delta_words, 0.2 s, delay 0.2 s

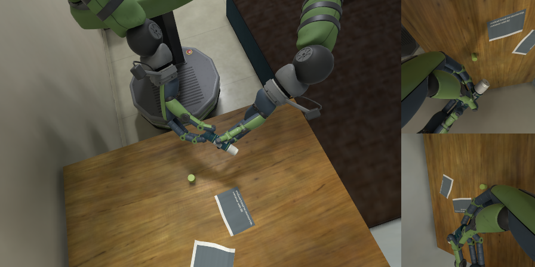R -34 478 194, 80 24 -55, -48 82 -33, 21, tips 15 23 147, 23 60 143, 6 58 144. L 2 485 173, -83 -1 -55, 11 -98 -15, 20, tips 15 -27 147, 24 -61 144, 6 -62 145. Camera 720, -9 93 37, 100 10 0

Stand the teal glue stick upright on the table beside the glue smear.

R right 1 tipnear 44 ccw 13 tipleft 30 close 15t501510500i499495498m500496498 L away 1 tipaway 0 close 15t503470497i496522491m500513494
